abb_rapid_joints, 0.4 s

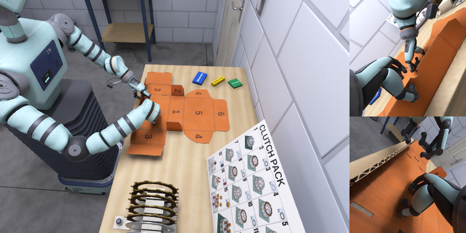R joints 57 28 -36 76 102 -89 -20, 542 -60 -3, 0 0 -100, 9 100 0, 15, tips 13 19 88, 15 58 88, 5 36 61. L joints 40 14 -35 117 42 -109 68, 481 5 63, 19 -7 -98, -92 34 -20, 23, tips 14 -15 90, 14 -63 91, 5 -36 62. Torso joints 230. Base. Camera 691 -652 745, -6 63 -77, 100 7 -1
T_ROB_R: MoveAbsJ [56.6,28.4,-35.8,75.9,102.0,-88.8,-20.3], vmax, fine, tool0;
T_ROB_R: g_MoveTo 15.1;
T_ROB_R: Set_thumb [13.1,19.4,87.9];
T_ROB_R: Set_index [14.6,57.9,88.4];
T_ROB_R: Set_middle [5.1,36.3,61.0];
T_ROB_L: MoveAbsJ [40.5,14.0,-34.7,117.2,42.2,-109.1,68.1], vmax, fine, tool0;
T_ROB_L: g_MoveTo 22.6;
T_ROB_L: Set_thumb [14.2,-14.7,90.1];
T_ROB_L: Set_index [13.7,-63.3,91.0];
T_ROB_L: Set_middle [5.0,-36.5,62.3];
Set_torso [229.8];
Set_base [0.0,0.0,0.0];

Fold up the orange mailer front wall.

T_ROB_R: MoveAbsJ [56.1,27.9,-35.8,74.9,101.5,-88.2,-21.4], vmax, fine, tool0;
T_ROB_R: g_MoveTo 20.2;
T_ROB_R: Set_thumb [14.2,16.9,90.5];
T_ROB_R: Set_index [13.9,62.2,91.0];
T_ROB_R: Set_middle [5.1,36.3,60.6];
T_ROB_L: MoveAbsJ [43.8,15.9,-34.9,107.2,39.8,-97.3,63.0], vmax, fine, tool0;
T_ROB_L: g_MoveTo 19.9;
T_ROB_L: Set_thumb [14.1,-17.3,88.5];
T_ROB_L: Set_index [13.7,-63.5,91.1];
T_ROB_L: Set_middle [5.0,-36.8,62.6];
Set_torso [228.7];
Set_base [0.1,0.1,0.0];
